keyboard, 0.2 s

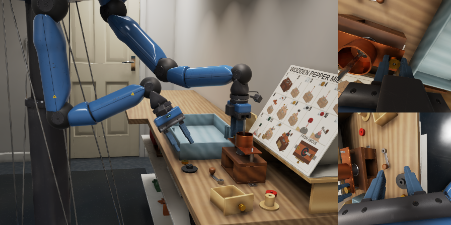R 59 388 1173, 53 81 -24, -84 47 -26, 42. L 257 382 1275, 0 100 0, -31 1 95, 26. Base. Camera 505, 1 23 97, 100 -2 0

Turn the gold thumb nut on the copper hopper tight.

L> e1 z15
